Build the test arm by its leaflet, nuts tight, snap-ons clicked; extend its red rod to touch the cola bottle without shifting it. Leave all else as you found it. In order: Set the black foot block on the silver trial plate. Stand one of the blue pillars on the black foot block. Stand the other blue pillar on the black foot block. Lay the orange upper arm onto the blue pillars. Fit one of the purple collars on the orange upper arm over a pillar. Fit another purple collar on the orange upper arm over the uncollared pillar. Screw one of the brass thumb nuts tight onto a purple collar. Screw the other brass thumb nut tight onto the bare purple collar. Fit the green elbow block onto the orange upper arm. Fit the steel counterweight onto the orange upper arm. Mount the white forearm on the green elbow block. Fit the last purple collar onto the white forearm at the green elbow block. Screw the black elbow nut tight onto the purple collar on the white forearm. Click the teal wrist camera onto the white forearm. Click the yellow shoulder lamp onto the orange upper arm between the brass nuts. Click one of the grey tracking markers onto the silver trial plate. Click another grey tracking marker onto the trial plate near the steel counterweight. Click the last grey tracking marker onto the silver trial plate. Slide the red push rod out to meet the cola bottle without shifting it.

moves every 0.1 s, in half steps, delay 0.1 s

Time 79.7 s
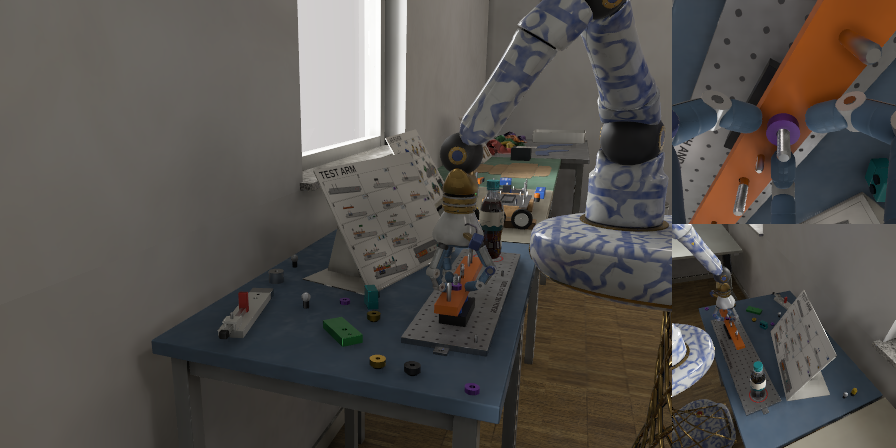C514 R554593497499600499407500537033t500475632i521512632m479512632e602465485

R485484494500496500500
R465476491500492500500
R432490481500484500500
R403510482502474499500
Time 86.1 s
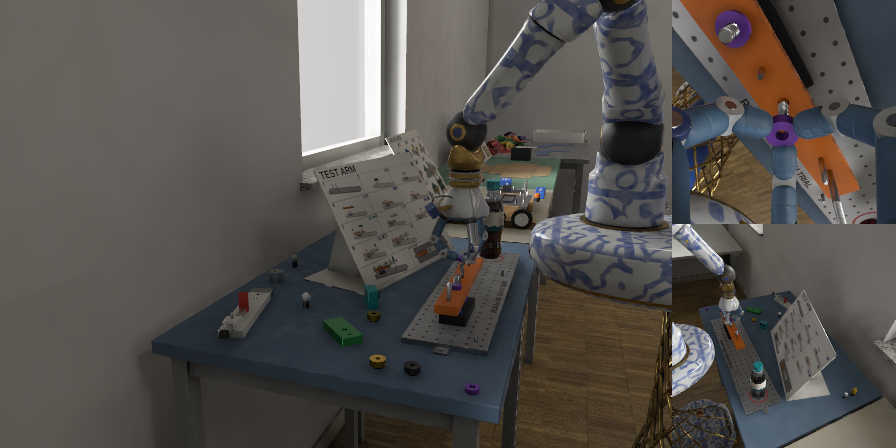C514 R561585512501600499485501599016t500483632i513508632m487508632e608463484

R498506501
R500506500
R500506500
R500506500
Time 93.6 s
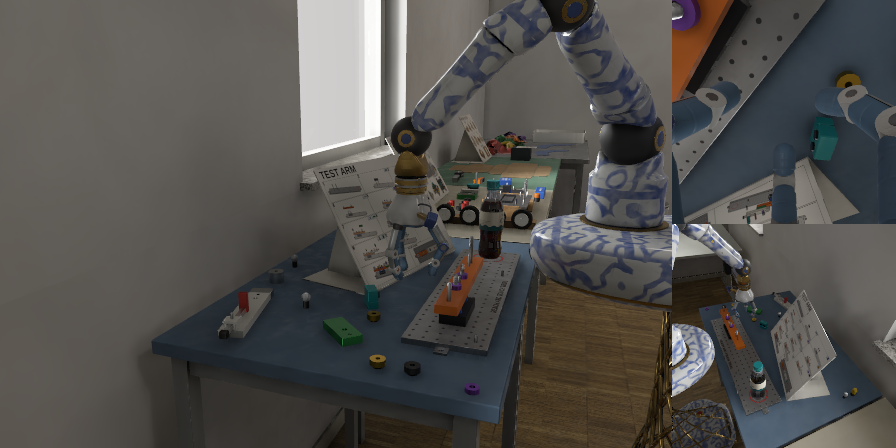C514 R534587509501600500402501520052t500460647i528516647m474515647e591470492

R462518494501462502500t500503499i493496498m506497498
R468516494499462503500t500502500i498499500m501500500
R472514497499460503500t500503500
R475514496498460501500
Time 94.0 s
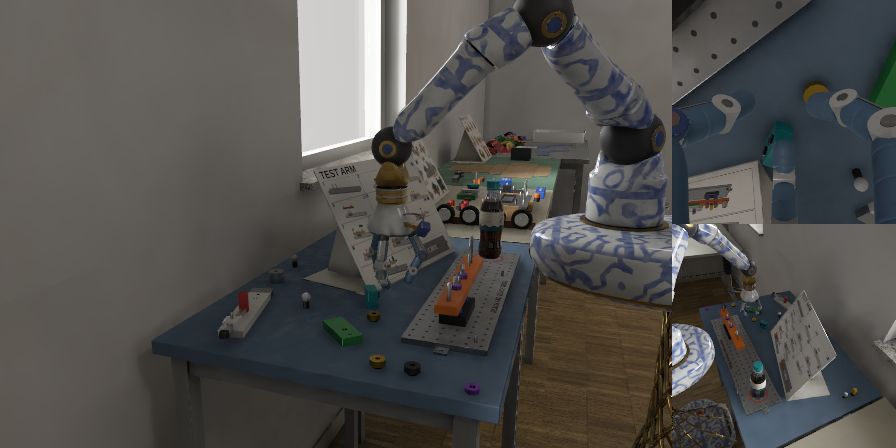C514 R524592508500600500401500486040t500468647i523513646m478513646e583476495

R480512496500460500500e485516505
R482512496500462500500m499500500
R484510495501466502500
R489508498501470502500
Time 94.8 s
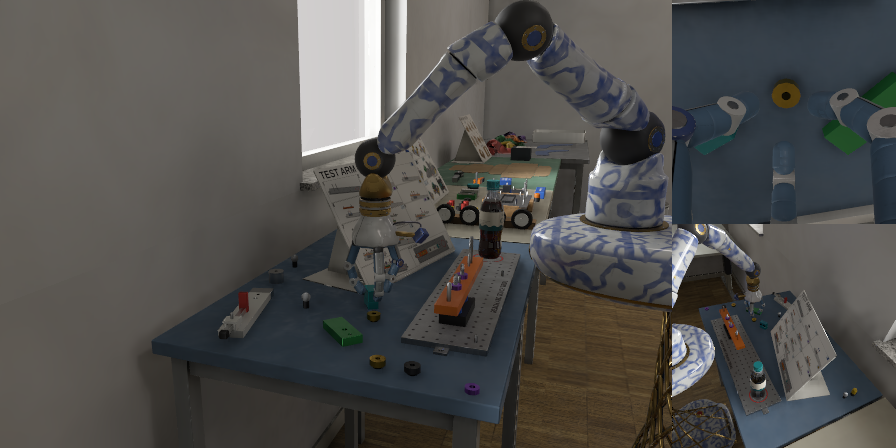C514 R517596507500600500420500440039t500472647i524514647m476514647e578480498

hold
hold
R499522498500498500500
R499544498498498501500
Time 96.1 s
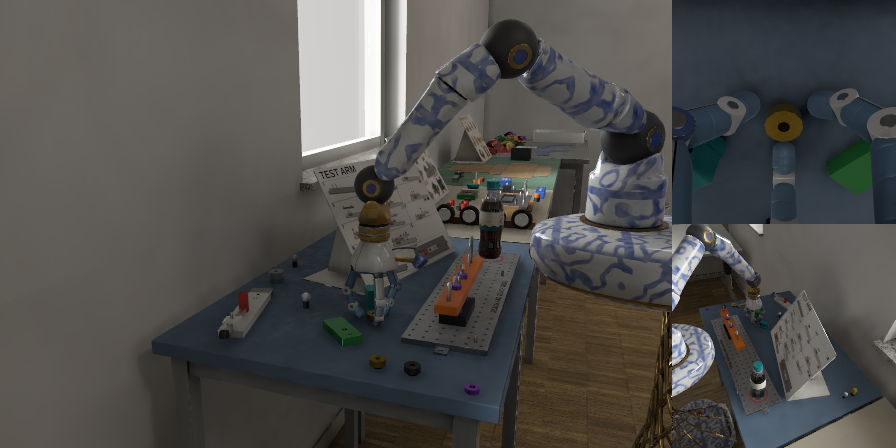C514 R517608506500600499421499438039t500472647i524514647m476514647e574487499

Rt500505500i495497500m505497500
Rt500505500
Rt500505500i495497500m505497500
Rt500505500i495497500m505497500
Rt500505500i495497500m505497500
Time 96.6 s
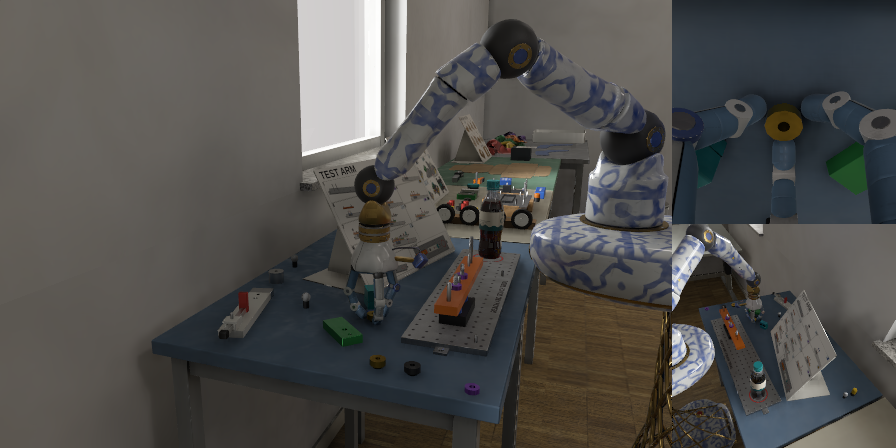C514 R517608506500600499421499438027t500479647i518511647m481511647e574487499

Rt500505500i495497500m505497500
Rt500503499i496498498m504498498
Rt500506497i491495495m509495495
Rt500510495i486492492m514492492
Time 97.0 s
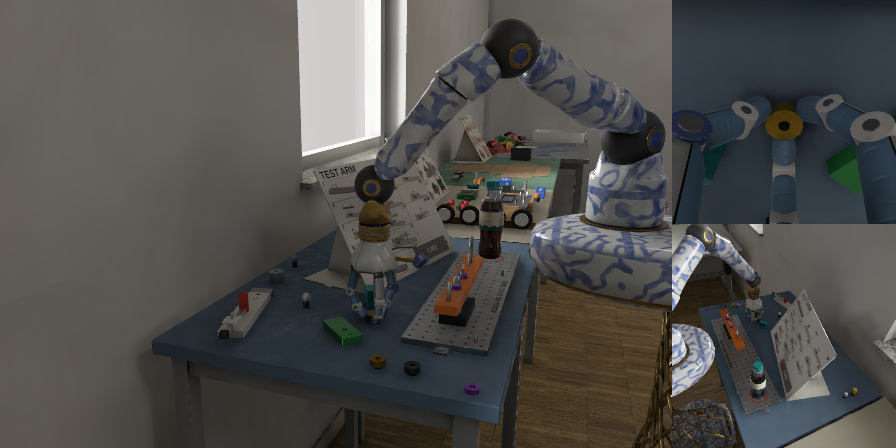C514 R517608506500600499421499438022t500481647i516509647m483510647e574487499

Rt500512494i485492492m515492492
Rt500508496i490494495m510494495
hold
Rt500507497
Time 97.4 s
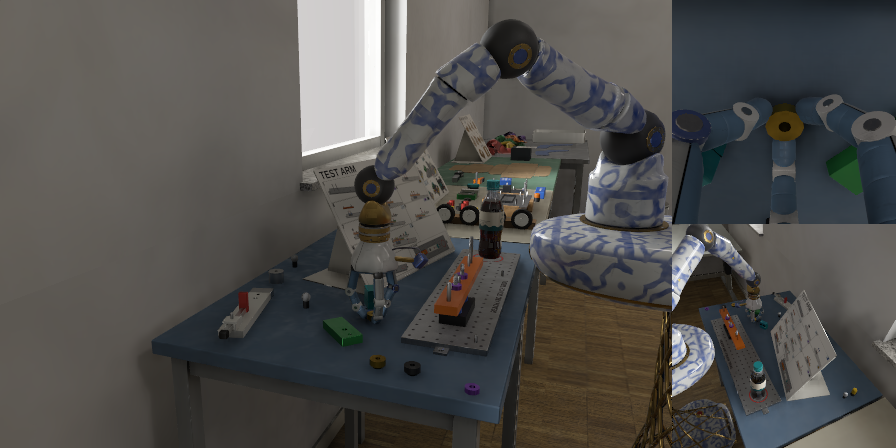C514 R517608506500600499421499438021t500481646i516509647m484509647e574487499

hold
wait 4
R507480502500480500500
R516462505500458500500e518464509
R527460510502434499500i489494495
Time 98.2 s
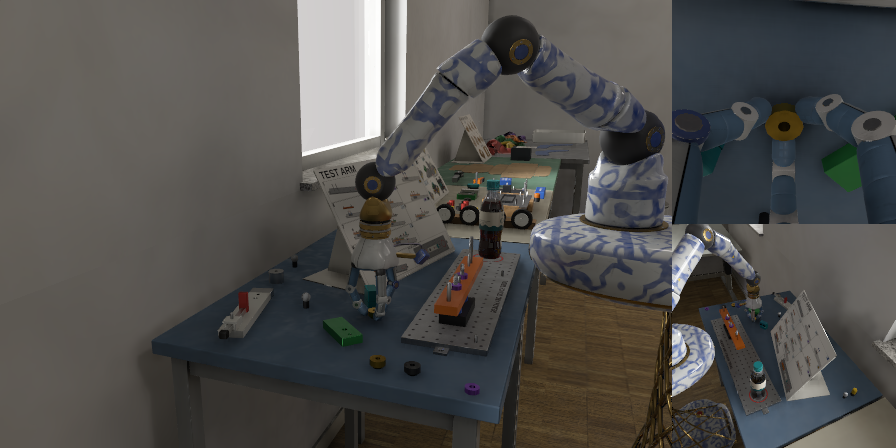C514 R519604507499600499432499427021t500481646i516509647m484509647e576483500

R535464509502414499500t500509496i487494493m512493494
R547460501499404498500t500510495i486493492m513493493
R558454489499402498500t500511495i486492492m514492493
R568446477502404499500
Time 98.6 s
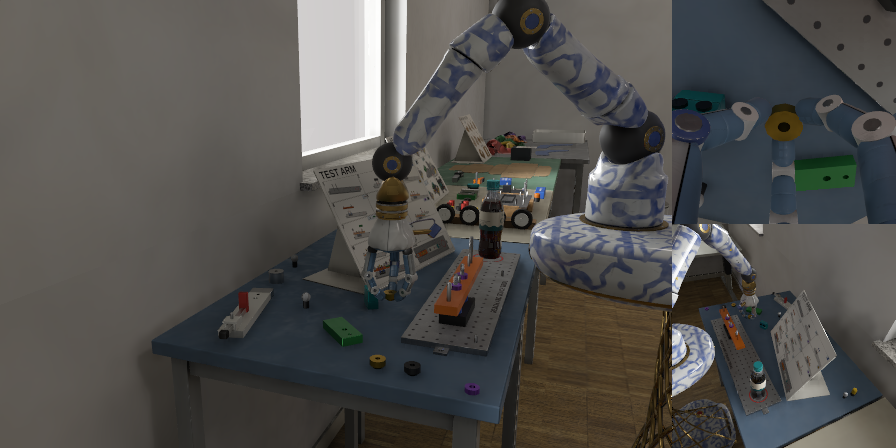C514 R529595507499600499495499400020t500482646i515509646m483509647e582471507

R576440470502404499500e565436512
R581438466501404497500
R579442465501406496500
R569452473501408497500
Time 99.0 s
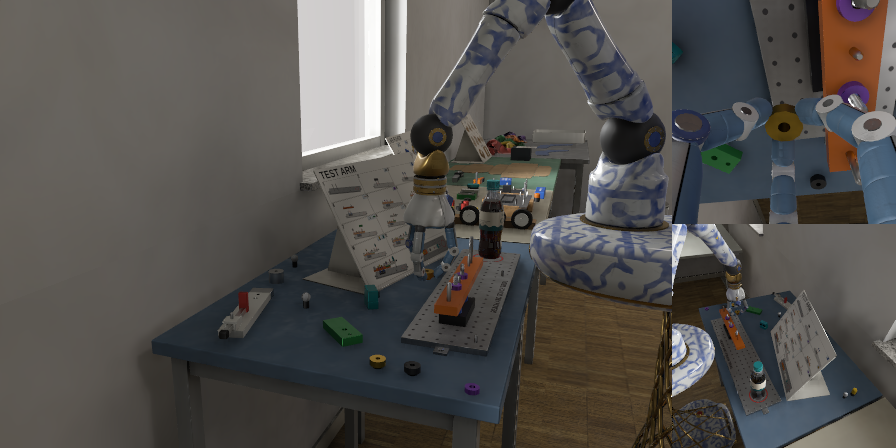C514 R544583501499600500556501417020t500482646i515509646m483509647e594460510

R555466481501414497500
R533490491501438496500
R516510497499464496500
R506512500499484498500
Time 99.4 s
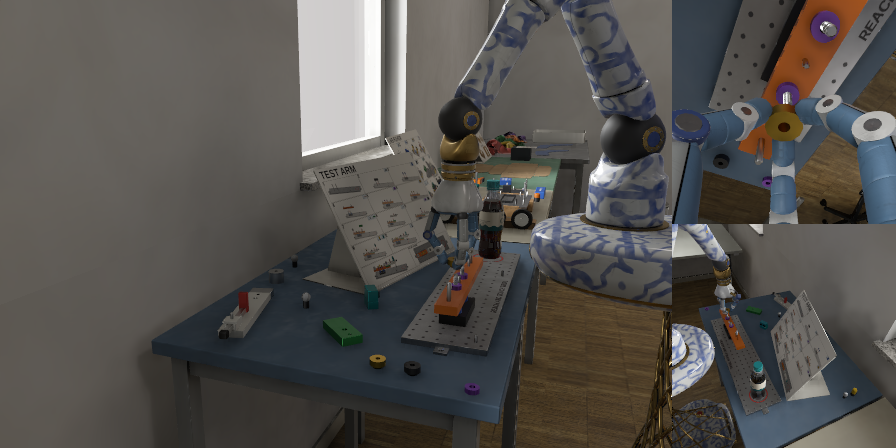C514 R554579497500600501592501461020t500482646i515509646m483509647e603454515

Rt500509496i488493494m513494494
Rt500507497i491494495m511495495
hold
R500500500
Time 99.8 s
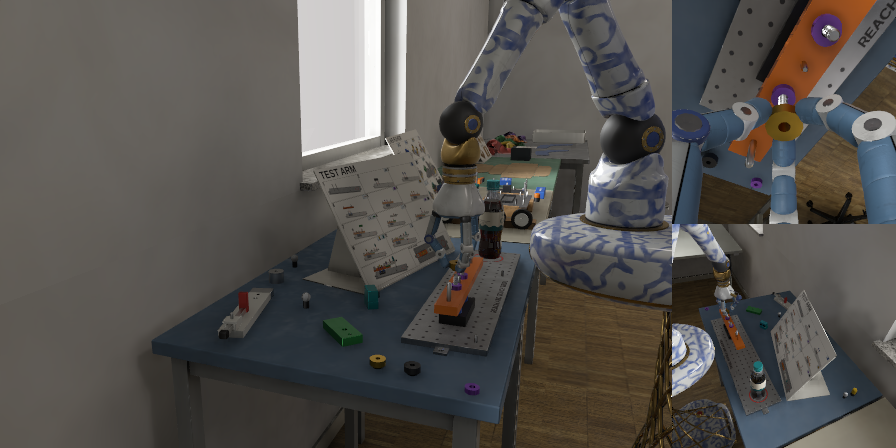C514 R554579497500600501593501463021t500481646i516509647m484510647e602454515

R500504500i489495495m510495495
R500506500498500501500
R498506501
R500506500
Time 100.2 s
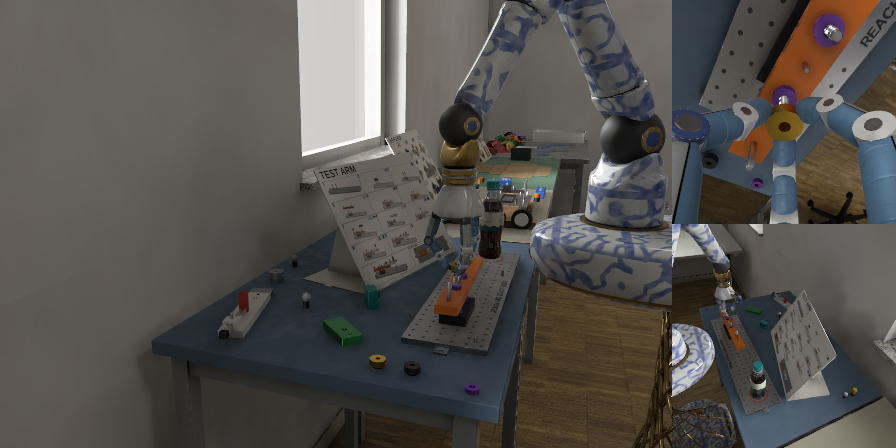C514 R554581497499600500593500463021t500482646i516509647m484510647e601455515

R500506500
R500506500
R500508500
R500510500
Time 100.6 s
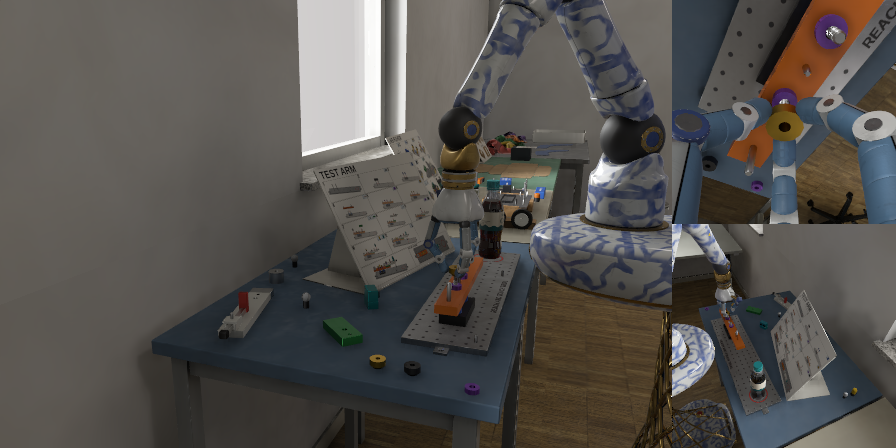C514 R554582497500600500593500463021t500482646i516509647m484510647e601455514

R500510500
R500510500
R500508500
R500504500
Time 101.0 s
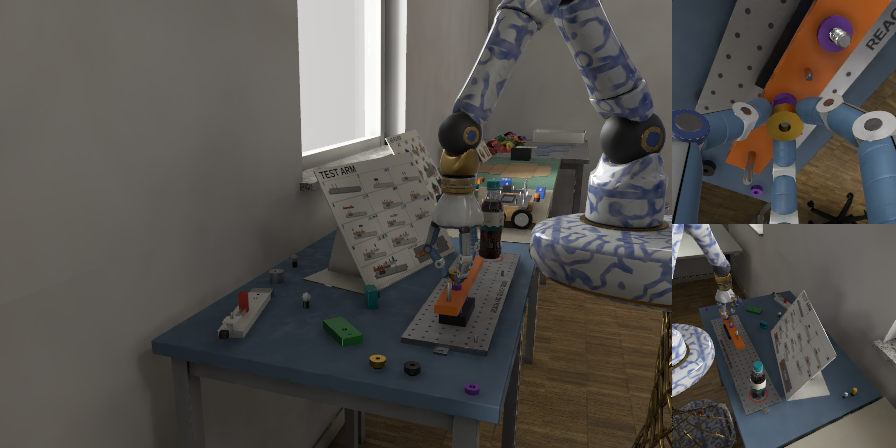C514 R554584497500600500593500463021t500482646i516509647m484510647e599456514

R500504500
R500506500
hold
R500500500t500508497i488493494m511493495
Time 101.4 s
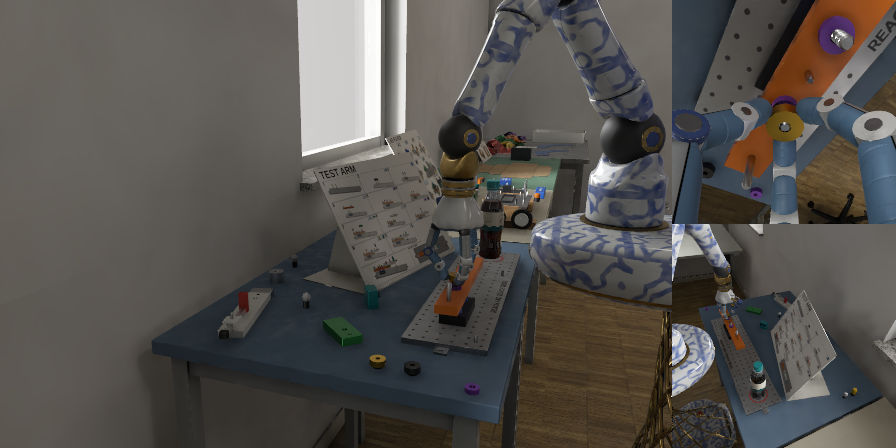C514 R554585497499600500593500463021t500482646i516509646m484509646e598457514

Ri487493493m511493494
R500500500
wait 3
R500500500500550500500t500507497i489495495m509494495
R500500500500600500500t500508496i488494494m511493494
R502498499500614500500t500509496i487494494m512492494
R500498500500616500500t500511495i485493492m514491493
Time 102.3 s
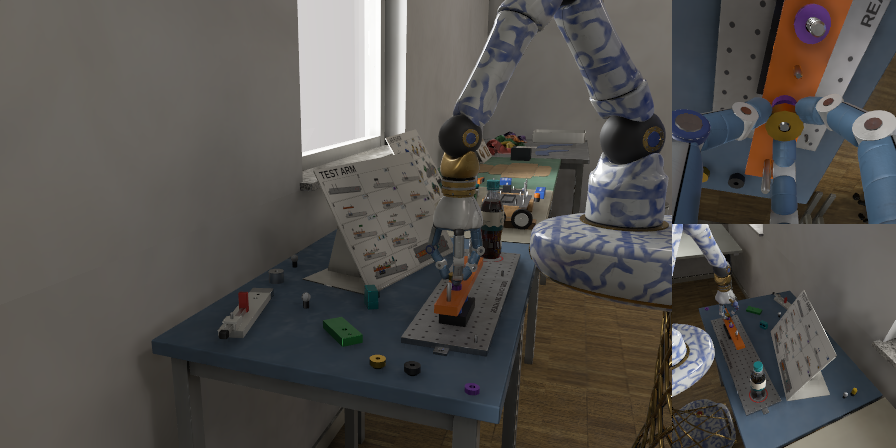C514 R554585497500600500573500432021t500482646i516509646m484510646e599457511

R500498500500616500500t500512495i483492491m515491492e511502465
R502498499500616500500t500513494m516490491
R502498499500616500500
R500498500500616500500
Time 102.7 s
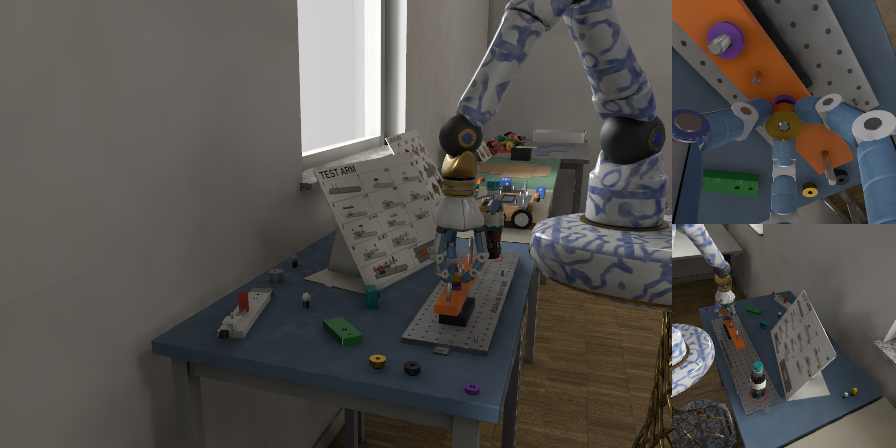C514 R554585497500600499493499400020t500481646i516508646m484509646e601457505

R502498499500616500500i483492491
R502498499500616500500
R500498500500616500500e512510460
R499498498500616500500
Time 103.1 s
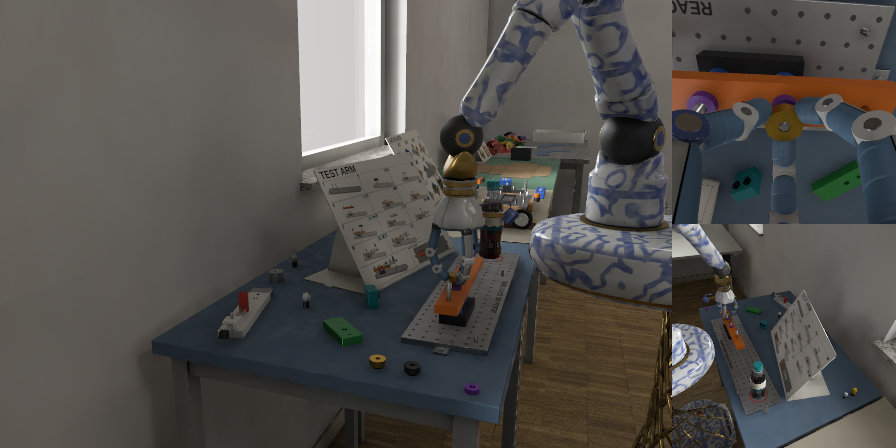C514 R555586497500600499418499443020t500482646i516508646m484509646e603458498

R499498498500616500500
R500498500500616500500
R500498500500616500500
R500498500500616500500e513518458
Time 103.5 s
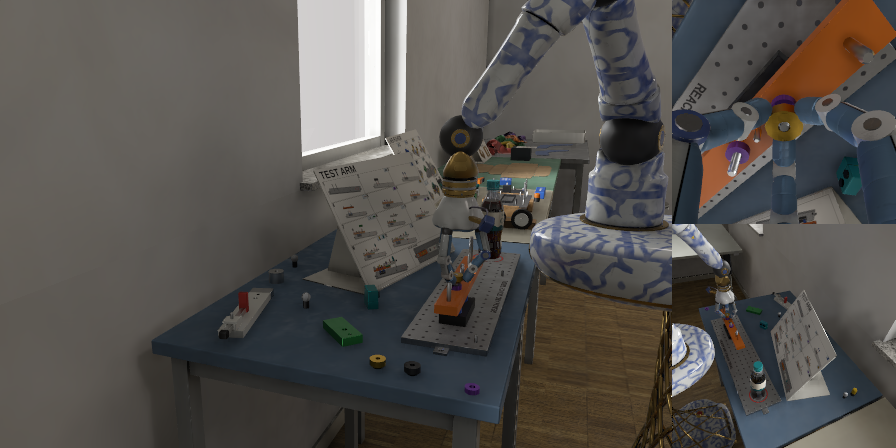C514 R555586497500600499404500528020t500482646i516508646m484509646e606460490

R500498500500616500500
R499498498500614500500i482493491m515489491
R500500500500616500500
R500498500500616500500e514528455
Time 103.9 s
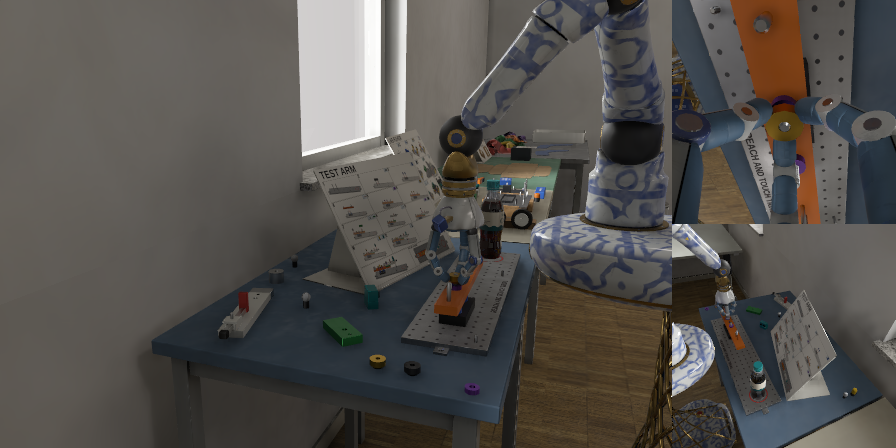C514 R555586497500600499471501596020t500482646i515509646m484509646e609466479

R500498500500616500500
R500500500502616499500
R500500500502616499500
R500498500500616500500e511532463
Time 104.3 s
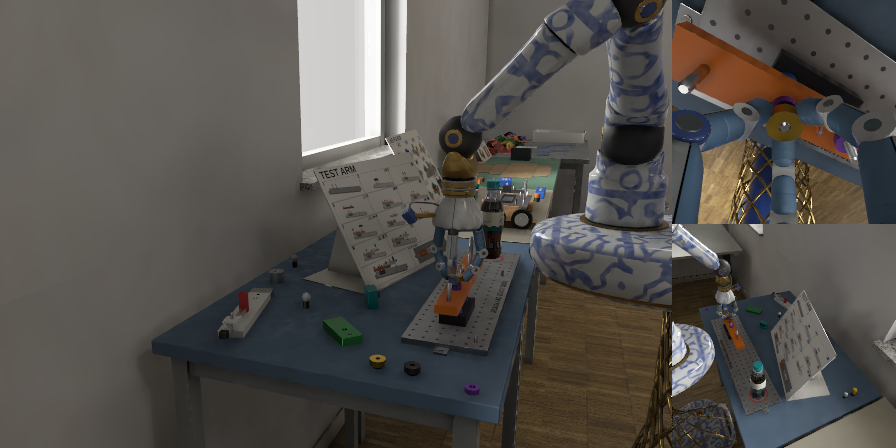C514 R555586497501600499557500582020t500482646i515509647m484509646e611472470

R500498500500616500500
R500500500500614500500
R501500502500602500500e509532471
R500498500500584500500
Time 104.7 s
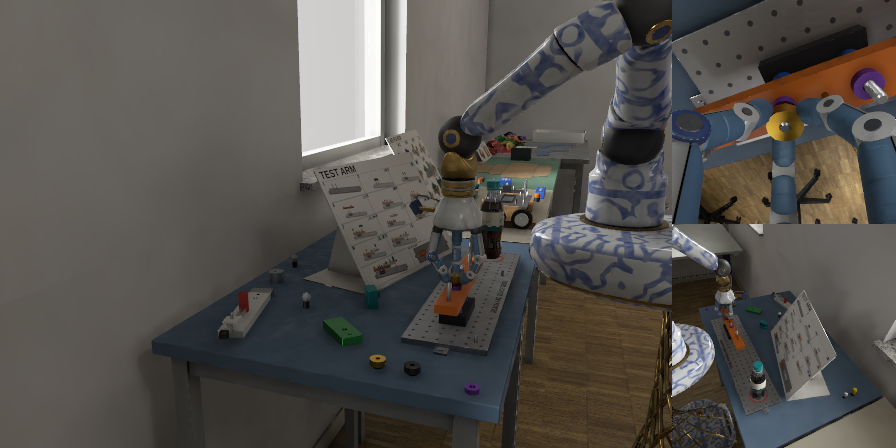C514 R555586497501600499598499519020t500482646i515509647m484509646e613477464

R500498500500550500500
Rm516490491
hold
hold
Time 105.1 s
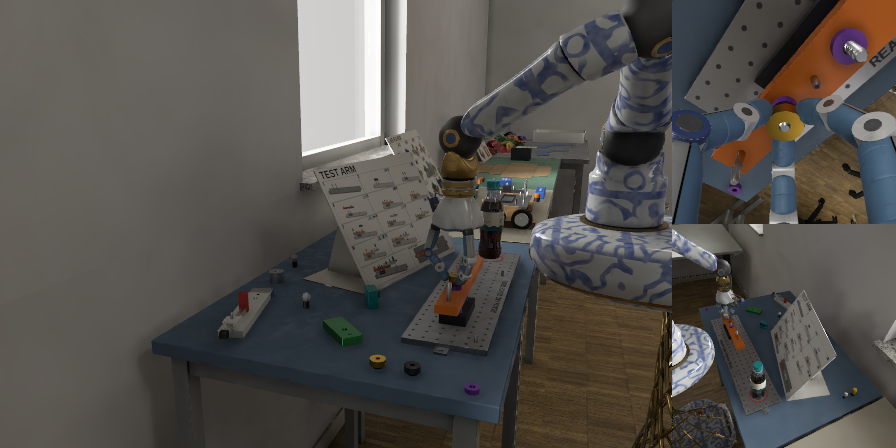C514 R555586497501600499598499479020t500482646i515509647m484509646e614481461

R500498500500496500500t500506498i491495496m509495496
R500498500500484500500t500499500i499500500m500499500
R500500500500446500500i501500500m499500500
R499500498500408500500t500499500i501500500m499501500e494476521
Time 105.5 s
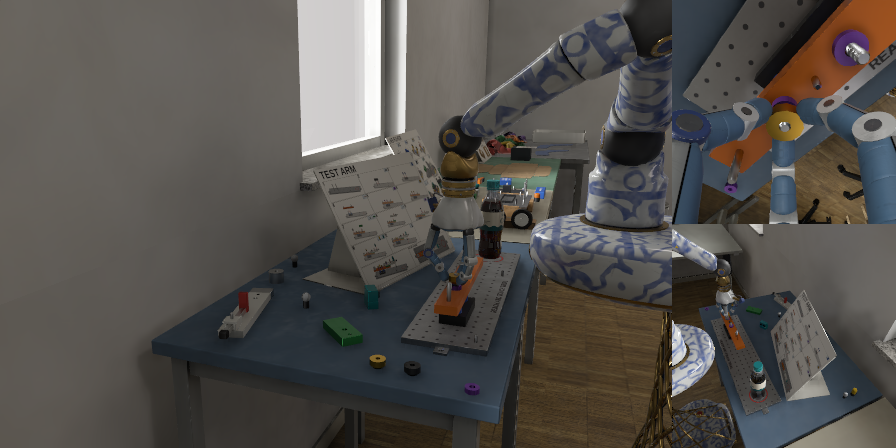C514 R555586497501600499599499484021t500481646i516510647m483509647e614481462

R500500500500390500500t500498500i502500500m499502500
R500498500500386500500t500497499i502500499m499502499
R500498500500388500500t500497500i502500499e492468532
R502500499500388500500t500499500
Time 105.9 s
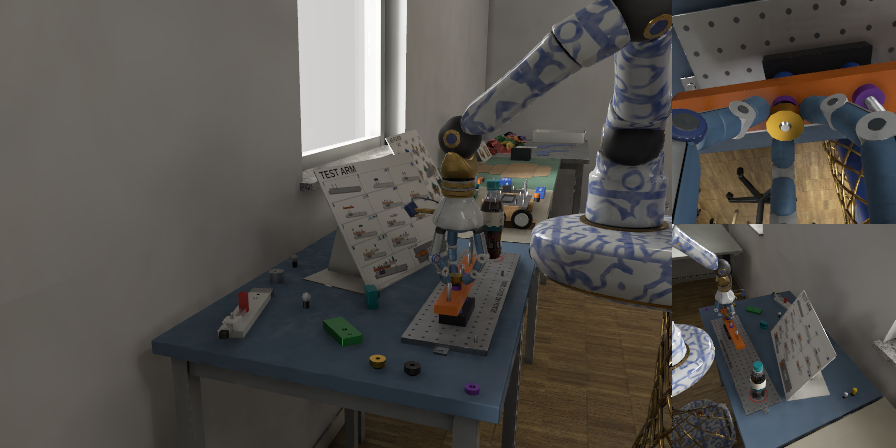C514 R555586497501600499574500567027t500479646i518511647m481510646e612473469

R502500499500386500500i502501500m499501500
R500498500498386501500t500499500e491472537
R500498500498388501500
R502500499500388500500
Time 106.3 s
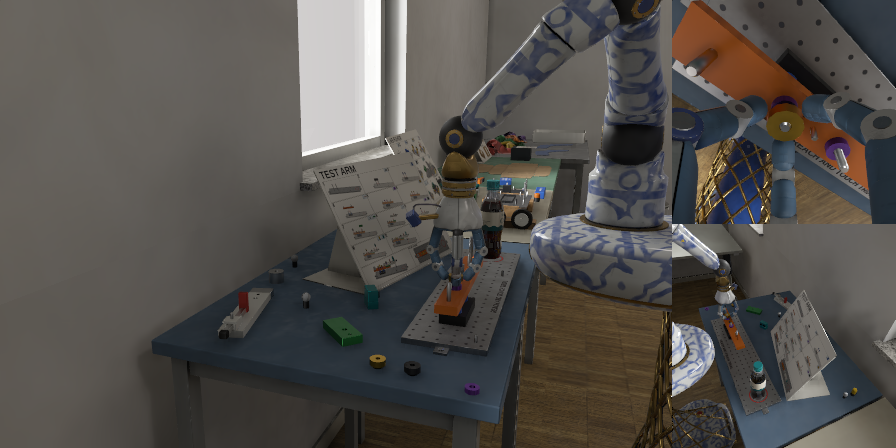C514 R555586497501600499497501600030t500478646i520512647m480511646e609466478

R502500499500386500500
R501498502500386500500
R501498502500388500500e491484535
R500500500500388500500
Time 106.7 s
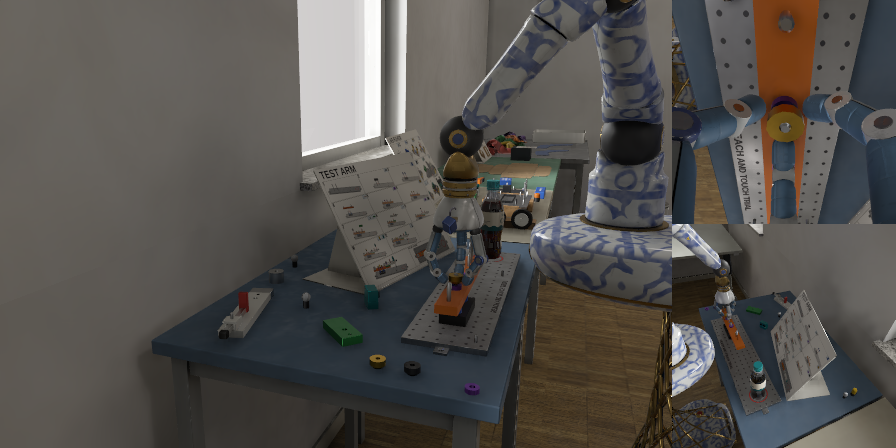C514 R555586497500600499422500562030t500477646i520512647m480511646e607462487

R502500499500388500500
R501498502500388500500
R501498502500388500500e487490532
R500500500499388498500
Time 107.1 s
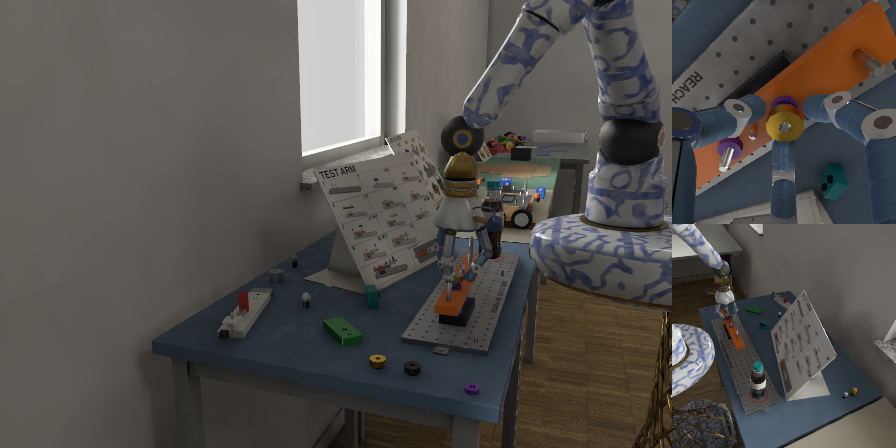C514 R555586497499600499402499481031t500477646i520512647m480511646e605459495

R498500501500386500500
R499500503500386500500
R501498502500388500500
R500498500500388500500e494496525
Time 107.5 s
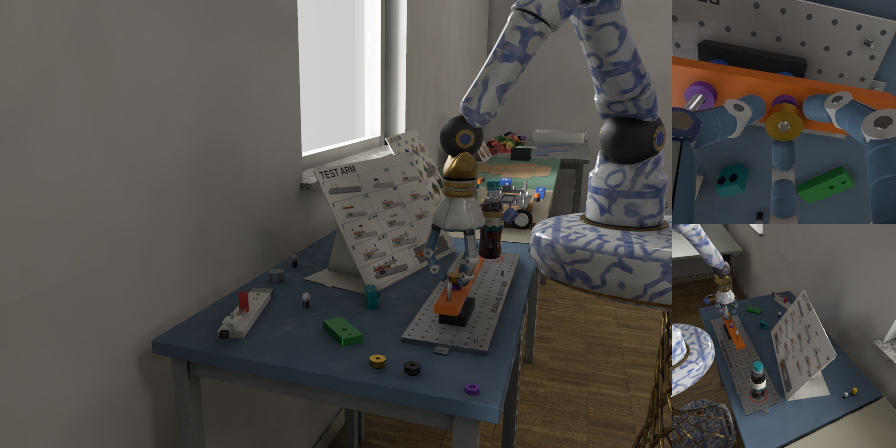C514 R554586497500600499442499418031t500477646i520512647m480511646e602457500

R500500500500388500500
R500500500500388500500
R500500500500388500500
R500500500500386500500
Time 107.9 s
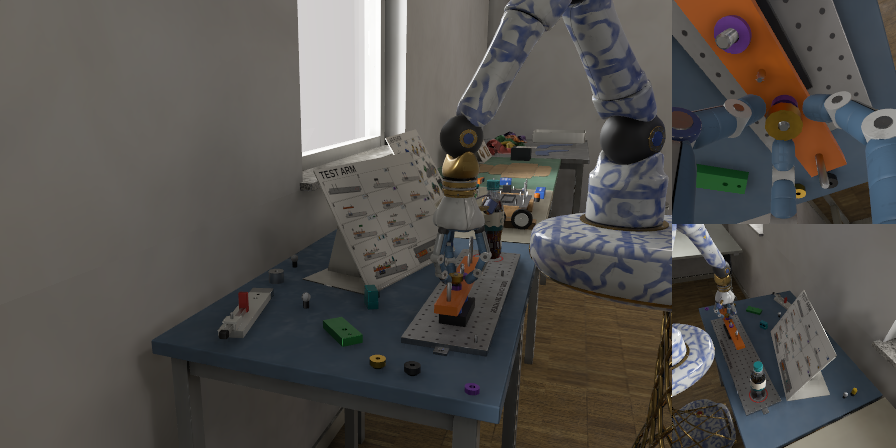C514 R554585497499600499524500403031t500477646i520512647m480511646e600457507

R498500501500386500500e492500526
R498498501500396500500
R500498500500436500500
R500500500500478500500
